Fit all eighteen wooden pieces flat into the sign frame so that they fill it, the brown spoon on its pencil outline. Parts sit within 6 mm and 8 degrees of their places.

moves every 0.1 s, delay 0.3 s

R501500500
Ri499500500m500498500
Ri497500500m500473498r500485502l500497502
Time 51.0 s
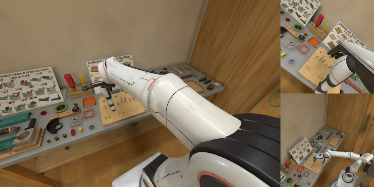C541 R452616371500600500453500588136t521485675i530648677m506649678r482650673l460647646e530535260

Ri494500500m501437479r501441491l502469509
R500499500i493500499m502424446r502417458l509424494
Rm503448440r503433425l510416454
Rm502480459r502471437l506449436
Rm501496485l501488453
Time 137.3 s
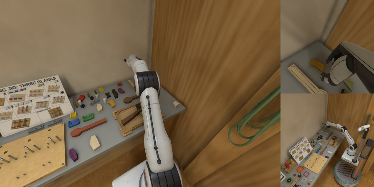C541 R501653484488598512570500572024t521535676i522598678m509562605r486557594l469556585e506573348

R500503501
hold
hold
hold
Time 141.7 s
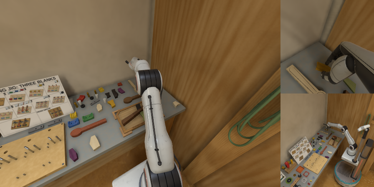C541 R504651472486597518571498570015t521541677i522590678m509563590r486560581l469559573e509556334

R516499436498503500500t501511498m500501499
R516500437498504500500r500501499
R517500436498504500500i501490497m500500499
R516500437498503500500
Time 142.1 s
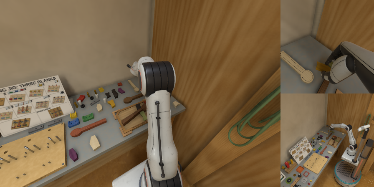C541 R511648446487597519574497567014t521541677i522590678m509564590r486561580l469559573e513542313

R517500437498503500500
R517500436498503500500
R516500437498503499500
R515503440498504499500
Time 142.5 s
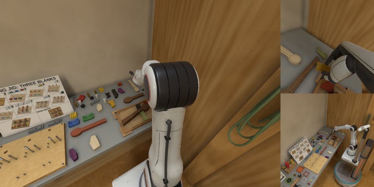C541 R517649419487597520578497563014t521541677i522590678m510564589r486561580l469559573e517534291

R514507447498503500500
R510511462
R505513479498501500500
R502516492
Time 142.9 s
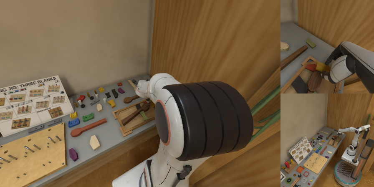C541 R524649393489597520581497559014t521541677i522590678m510564589r486561580l469559573e521533268

R501519498t501509498i501491498r500500499
R500516500t501506499i501494499
R500510500499500500500m500499502r500499501l501499501
R500504500t500505499i500495499m500499503r500499502l501499502
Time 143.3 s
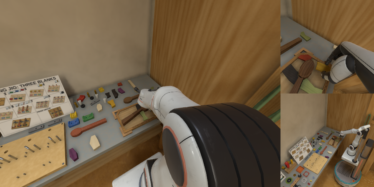C541 R526656385489597519582498558014t521541677i522590678m510564589r486561580l469559573e520533268

Rm500499504r500499503l501499503
hold
Rm499500503r500499502
hold
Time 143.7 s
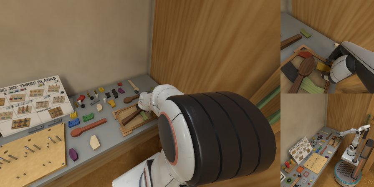C541 R526660384489598518582499558015t522541677i522590679m510563591r486560581l469558574e520533271

hold
hold
R500500500
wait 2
R499500502
R497500503
R496500503500501500500
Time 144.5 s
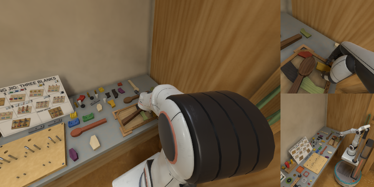C541 R526660385489598518582499558014t521541677i521590679m509562594r486559584l469558576e520533271

R496500503
hold
R499500501
R499503501
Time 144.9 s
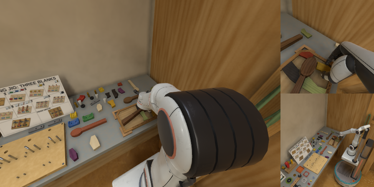C541 R525660386489598518582498557014t521541677i521590679m509562594r486559584l469558576e520533273

R499506500
R498505498
R497502496t500504499i500495499l500500501
Rt500501500i500498500
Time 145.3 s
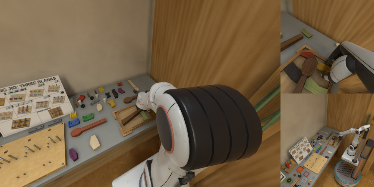C541 R524661386489598518582499557014t521541677i521590679m509562594r486559584l469558576e520533274

Rt500499500i500501500l500500499
Rt500499500i500501500l500500499
Rt500498500i500502500
Rt500497500i499502500
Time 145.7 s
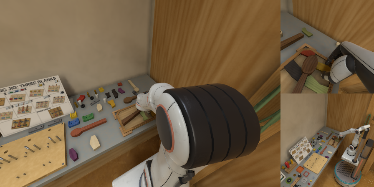C541 R523662385489598518582498557016t521540677i521592679m509562594r486559584l469558576e520533274

R500500499t500496500i499505500m500499501r500500502l501500502
Rt500499499i500503499m500498505r500498504
Rm500498506r500499507l500499502
Rt500501500r500499506l500499502
Rm500500503r500500503l500499502
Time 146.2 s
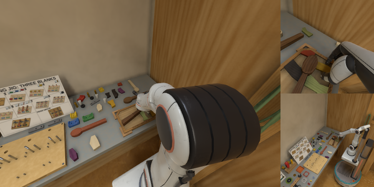C541 R523662385489598518582499557021t521536677i521596679m509561597r486558586l469558577e520533274

Ri500499500m500500503r500500503l500500502
Rl500500502
Rm500501503l501500502
Rl501500502
R500499500l501500502
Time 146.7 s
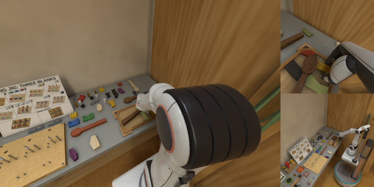C541 R523662385489598518582499557020t521537677i522596678m509560603r486557593l469557581e520533274

R500492500m500501501l500500502
R500484500l500499502
R500476502
R501472507500501499500t500498500i499501500
R503476527498503498500
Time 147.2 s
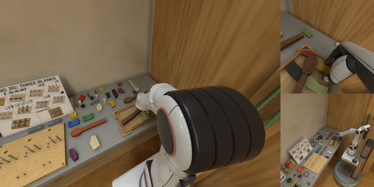C541 R523659385489598519582498557020t521537677i522596678m509561605r486557594l469556583e520533271

R505484548496504498500t500499500i500501500
R506494561495505497500
R506499563496506497500
R507500564496506497500
